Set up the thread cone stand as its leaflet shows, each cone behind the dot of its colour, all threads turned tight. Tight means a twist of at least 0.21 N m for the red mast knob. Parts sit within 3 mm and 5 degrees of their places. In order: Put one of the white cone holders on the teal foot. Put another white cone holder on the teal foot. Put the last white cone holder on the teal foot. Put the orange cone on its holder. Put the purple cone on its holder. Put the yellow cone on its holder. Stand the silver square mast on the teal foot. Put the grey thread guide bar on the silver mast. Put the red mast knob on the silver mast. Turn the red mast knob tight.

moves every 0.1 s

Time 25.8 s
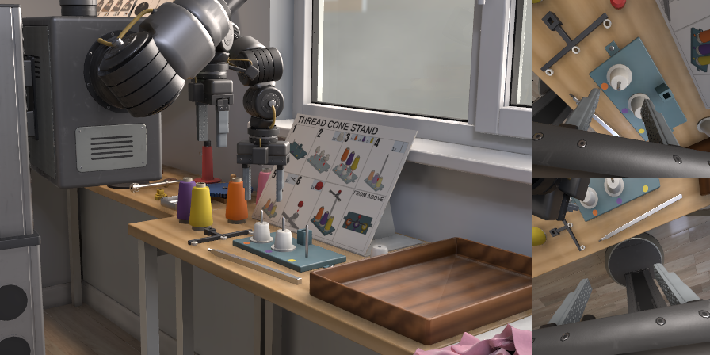C511 R475564629500600500545500411081e510467585 L498599661500600500597500477059e463502704

R548522498500513500500 L473484538500519500500
R552523497500514500500 L472484538500519501500
R553524498500515500500 L472484538500518501500
R552523498500515499500 L473485536500517500500
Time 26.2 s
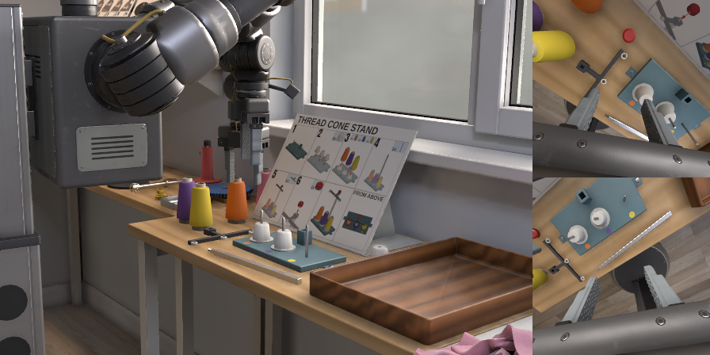C511 R496574629499600500526500403064e522475580 L486592677500600499588500452059e448496717

R552523498500514499500 L478487530501514500500
R552523498500514499500 L484491521501510501500
R552523498500514500500 L492495511500506501500
R554524497501515500500 L497498505
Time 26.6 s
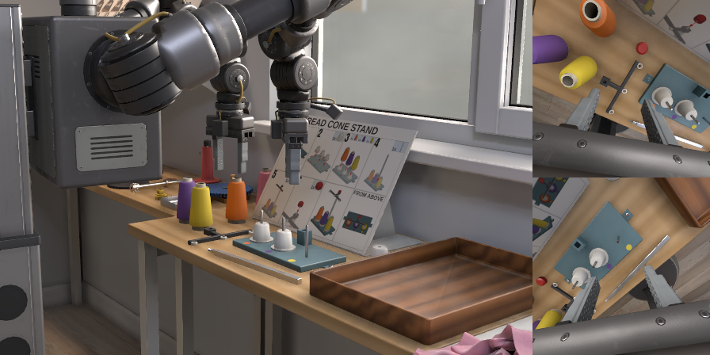C511 R517584628500600499506499400064e531485575 L479588686500600500579500439059e438493723

R553524498501515499500
R552524498500515499500
R551523499500514499500
R552524499500514499500
